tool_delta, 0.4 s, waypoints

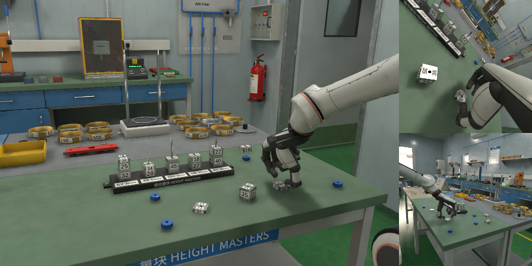R 248 421 901, 19 98 7, -38 1 93, 27, tips 23 33 155, 24 100 156, 9 62 105, -14 57 93, -30 55 85. Base. Camera 1219, 0 29 96, 100 -1 0

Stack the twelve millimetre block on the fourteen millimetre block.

R504500519500500501499t499500500m500500500r500500500l501500500 B500500500
